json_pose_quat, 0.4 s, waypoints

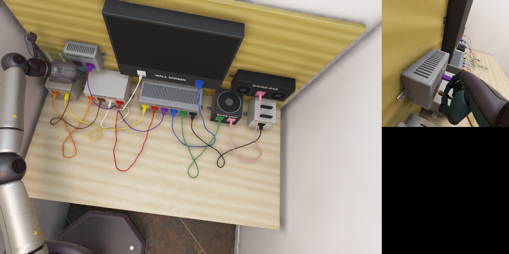R 813 91 203, 44 -5 -90, 0 -100 5, 0, tips 18 35 106, 19 55 108, 6 45 63, -10 43 56, -22 42 51. Base. Camera 306 -335 1158, 33 -7 -94, 11 -99 11
{"arm": {"position": [0.813, 0.091, 0.203], "rotation": [0.026, 0.974, 0.007, 0.224], "gripper": 0.000, "thumb": [0.018, 0.035, 0.106], "index": [0.019, 0.055, 0.108], "middle": [0.006, 0.045, 0.063], "ring": [-0.010, 0.043, 0.056], "little": [-0.022, 0.042, 0.051]}, "base": [0.000, 0.000, 0.000]}

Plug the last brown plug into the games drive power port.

{"arm": {"position": [0.819, 0.091, 0.207], "rotation": [0.024, 0.969, 0.012, 0.245], "thumb": [0.019, 0.043, 0.102], "index": [0.021, 0.047, 0.104], "middle": [0.006, 0.046, 0.063], "little": [-0.021, 0.041, 0.052]}, "base": [0.000, -0.001, 0.000]}
